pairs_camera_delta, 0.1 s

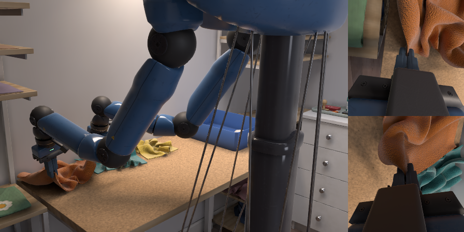R -309 162 1421, -18 89 41, -68 -42 61, 8. L -433 201 1275, -1 89 46, 64 -35 68, 5. Base. Camera 615, 1 -97 -26

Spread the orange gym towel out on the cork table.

R: position x=+18 y=-31 z=-6 rotation rx=+2.1 ry=-0.7 rz=+1.7 grip=-3 | L: position x=+11 y=-32 z=-9 rotation rx=+0.7 ry=-0.6 rz=+4.4 grip=-5 | base forward=+0 left=+0 turn_left=+0.0
